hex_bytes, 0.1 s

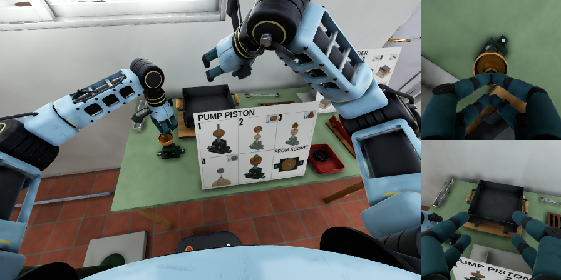R 32 207 402, -26 69 67, 93 0 36, 57, tips 19 -37 131, 19 37 131, -19 37 131, -19 -37 131. L -166 428 374, 0 100 0, -72 0 69, 1, tips 19 9 128, 19 -8 128, -19 -6 131, -19 4 131. Base. Camera 1377, 0 80 60, 100 0 0

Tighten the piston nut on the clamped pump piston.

8008008008008008007BF8008008008008008008008008008008008008027E4808801803987FFF8007F27FA8008107F78008127FA8007EE7F4800800800
